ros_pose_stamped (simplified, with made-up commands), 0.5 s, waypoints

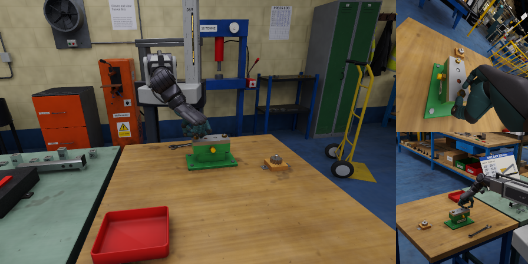R 596 295 96, -1 -1 -100, 22 98 -1, 5, tips 19 28 104, 18 64 104, 7 32 73, -8 29 68, -18 31 59. Base. Camera 1295 414 394, -92 -15 -36, -15 99 -2
pose: {position: {x: 0.5961, y: 0.2951, z: 0.0963}, orientation: {x: -0.110, y: -0.994, z: 0.006, w: 0.007}}
gripper: {position: 0.0053}
thumb: {thumb_x: 0.0187, thumb_y: 0.0280, thumb_z: 0.1045}
index: {index_x: 0.0182, index_y: 0.0641, index_z: 0.1037}
middle: {middle_x: 0.0068, middle_y: 0.0324, middle_z: 0.0727}
ring: {ring_x: -0.0081, ring_y: 0.0285, ring_z: 0.0677}
little: {little_x: -0.0176, little_y: 0.0312, little_z: 0.0586}
base: {forward: 0.0000, left: 0.0000, turn_left: 0.000}

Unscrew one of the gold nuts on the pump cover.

pose: {position: {x: 0.5944, y: 0.2929, z: 0.0963}, orientation: {x: -0.611, y: -0.792, z: 0.005, w: 0.000}}
gripper: {position: 0.0046}
thumb: {thumb_x: 0.0181, thumb_y: 0.0293, thumb_z: 0.1041}
index: {index_x: 0.0182, index_y: 0.0648, index_z: 0.1045}
middle: {middle_x: 0.0069, middle_y: 0.0346, middle_z: 0.0823}
ring: {ring_x: -0.0091, ring_y: 0.0309, ring_z: 0.0773}
little: {little_x: -0.0176, little_y: 0.0323, little_z: 0.0693}
base: {forward: 0.0000, left: -0.0003, turn_left: 0.000}
